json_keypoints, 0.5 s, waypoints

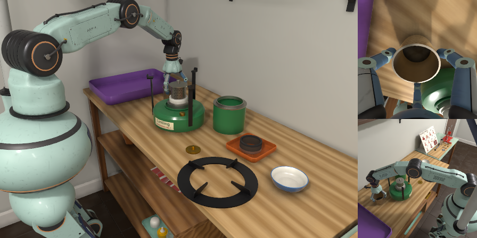R 620 279 78, 0 0 -100, -1 -100 0, 92, tips 0 -57 147, 46 26 147, -46 27 147. Base. Camera -111 -911 593, 48 75 -44, 84 -55 -1
{"arm": {"points": [619.0, 278.5, 198.4, 619.8, 335.3, 78.7, 619.2, 222.9, 78.1], "thumb": [0.0, -56.7, 146.6], "index": [45.5, 26.3, 146.7], "middle": [-46.2, 26.8, 146.8]}, "base": [0.0, 0.0, 0.000]}

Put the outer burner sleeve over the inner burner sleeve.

{"arm": {"points": [618.5, 277.6, 233.5, 619.2, 326.9, 113.7, 618.7, 229.5, 113.2], "thumb": [0.0, -45.2, 146.4], "index": [32.0, 18.7, 145.6], "middle": [-31.1, 17.8, 144.8]}, "base": [-0.4, 0.2, 0.000]}
